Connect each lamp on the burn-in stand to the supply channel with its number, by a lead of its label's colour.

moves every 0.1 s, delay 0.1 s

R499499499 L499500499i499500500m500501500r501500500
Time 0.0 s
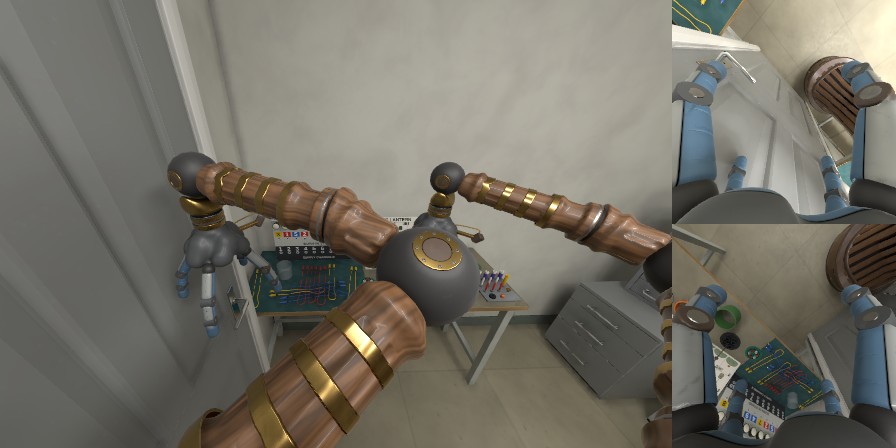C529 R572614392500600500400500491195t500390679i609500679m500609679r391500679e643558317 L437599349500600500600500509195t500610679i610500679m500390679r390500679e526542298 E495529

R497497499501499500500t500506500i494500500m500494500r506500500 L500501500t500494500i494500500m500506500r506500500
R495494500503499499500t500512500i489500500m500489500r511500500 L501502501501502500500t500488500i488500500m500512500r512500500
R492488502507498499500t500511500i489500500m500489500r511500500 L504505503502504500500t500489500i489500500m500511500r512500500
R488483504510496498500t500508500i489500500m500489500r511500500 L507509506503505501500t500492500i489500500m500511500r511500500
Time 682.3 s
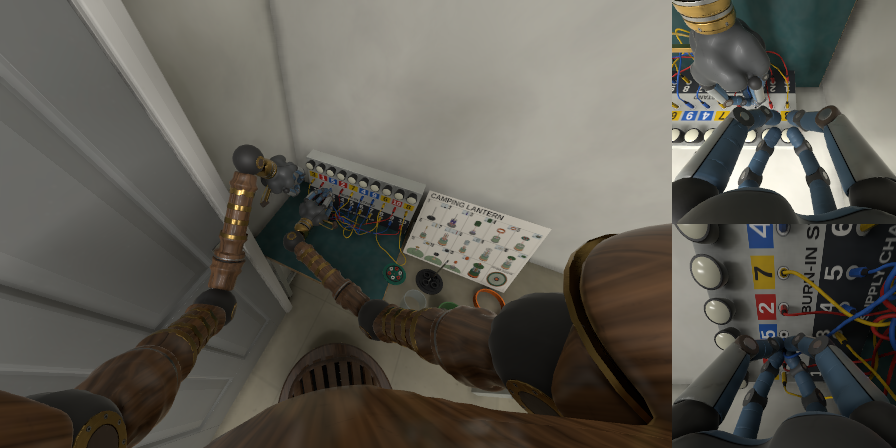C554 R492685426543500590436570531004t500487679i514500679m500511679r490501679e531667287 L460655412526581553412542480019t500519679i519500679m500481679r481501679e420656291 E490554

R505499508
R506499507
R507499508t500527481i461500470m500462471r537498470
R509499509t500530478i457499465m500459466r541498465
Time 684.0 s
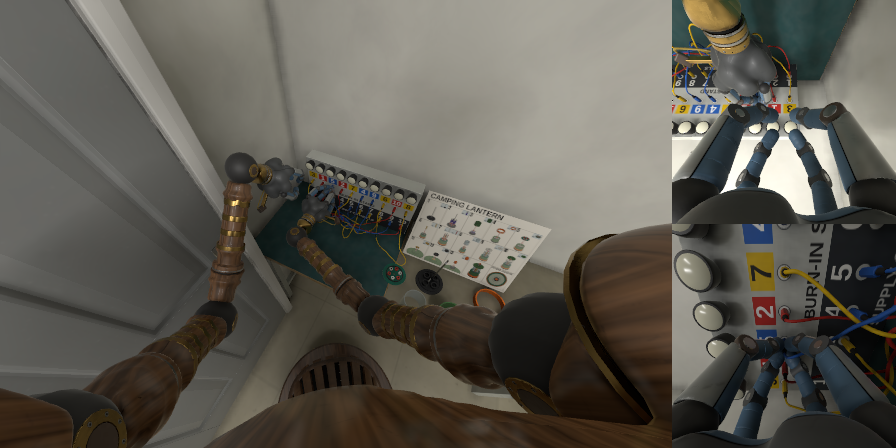C554 R494685430543500590436570531004t500487679i514501679m500511678r490502678e531666289 L459650406529575559413547483031t500526679i525500679m500475679r475500679e421660284 E490554

Rt500490501i510500500m500512501r487498501 L499486480506500497500t500502500m500497500r497500500
R498498493t500490502i510500501m500513502r486498502 L499486480506500497500t500505500i506500500m500494500r495500500
R496497489t500496500i508500501m500507501r493500501 L499486480506500497500t500503500i503500500m500497500r497500500
R493495483i505500501m500502500r498500500 L499486481506500497500t500505500i505500500m500494500r494500500
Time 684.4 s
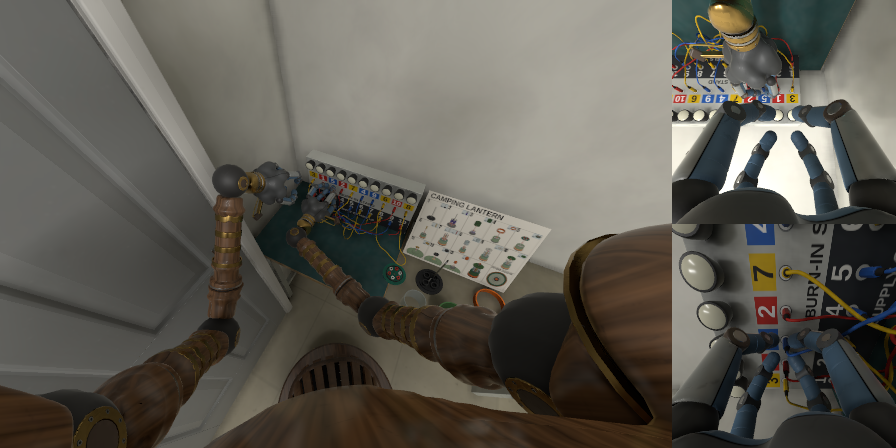C554 R493684429543500590436570531027t500476679i523500678m500523679r477500679e531666289 L459644397532568566415552488041t500530679i530500678m500470678r470500678e423665275 E490554

R491491480t500501500i503500501m500499500r501500500 L499487481506500497500t500503500i503500500m500497500r497500500
R492490481 L499486481507500497500t500505500i506500500m500495500r494500500
R494491484t500497500i504500500m500503500r497500500 L499486480507500497500t500503500i503500500r497500500
R496493485t500496500i502500500 L499486480506500497500t500505500i506500500m500494500r494500500
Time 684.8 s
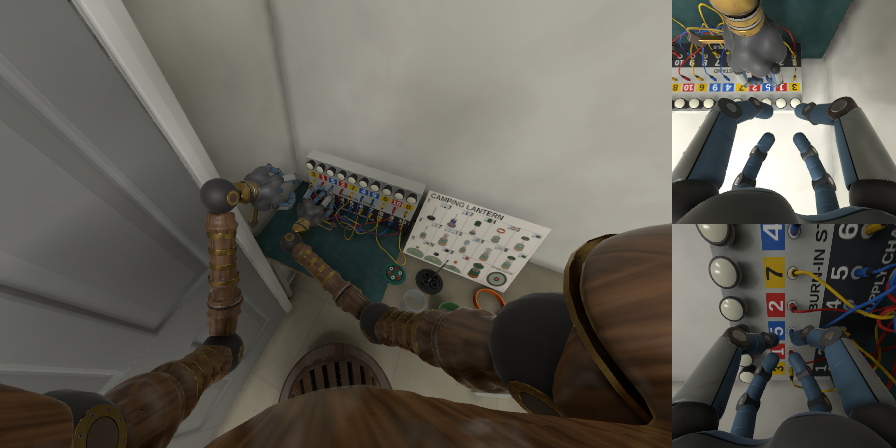C554 R490681422543500590436570530027t500477679i527500679m500523679r477500679e532668285 L458638389535559573418557493051t500536679i535500678m500465678r465500678e426669266 E490554

R498494484t500497500i500500499 L499486481506500497500
R498493476t500495500i503500500m500506500r494500500 L500488483506500497500
R496491466t500497500i501500500m500504500r496500500 L500490486505500498500
R495489457t500493500i507500500m500508500r492500500 L500492489503500498500
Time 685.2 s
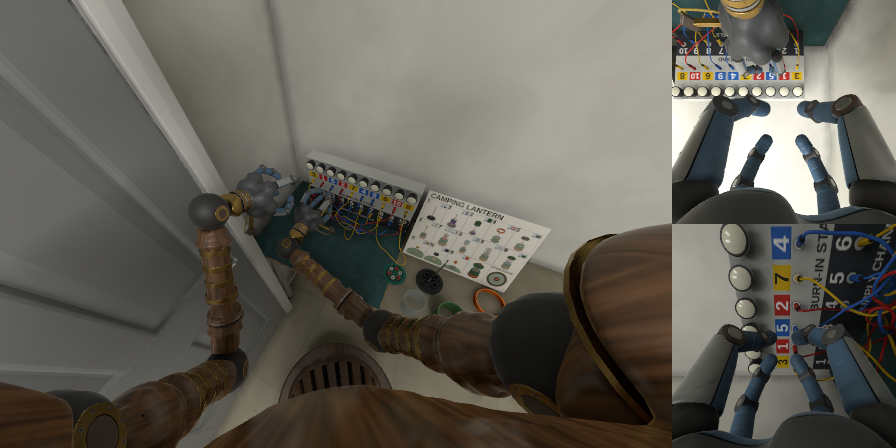C554 R488678412543501590436570530038t500471679i529500679m500528678r472500678e535669280 L457632382537551578421561498059t500539679i540500678m500460678r460500678e431672257 E490554

R495488451t500497500i503500500m500503500r497500500 L500495493502500499500
R500491451498500500500t500493500i507500500m500507500r493500500 L501498496
R505494454496500502500t500497500i503500500m500503500r497500500
R514500459493501505500t500493500i507500500m500508500r492500500
